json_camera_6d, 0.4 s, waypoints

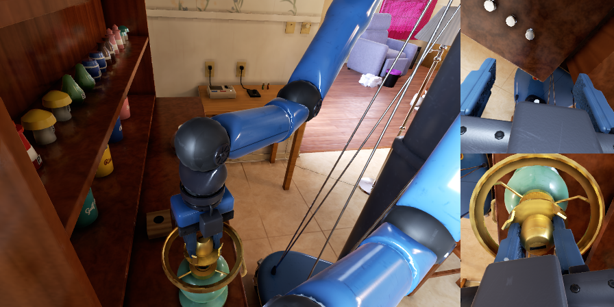R -52 170 477, -6 82 57, -89 21 -40, 37. L 47 351 348, -6 82 56, -58 -49 65, 94. Base. Camera 586, 6 -82 -57
{"right": {"position": [-0.052, 0.170, 0.477], "rotation": [0.451, 0.532, -0.717, -0.891, 0.215, -0.401], "gripper": 0.037}, "left": {"position": [0.047, 0.351, 0.348], "rotation": [-0.810, 0.293, -0.508, -0.584, -0.486, 0.651], "gripper": 0.094}, "base": [0.000, 0.000, 0.000]}

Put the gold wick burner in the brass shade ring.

{"right": {"position": [-0.053, 0.186, 0.488], "rotation": [0.451, 0.532, -0.717, -0.891, 0.214, -0.401], "gripper": 0.026}, "left": {"position": [0.047, 0.351, 0.348], "rotation": [-0.810, 0.293, -0.508, -0.584, -0.486, 0.650], "gripper": 0.094}, "base": [0.000, 0.000, 0.000]}
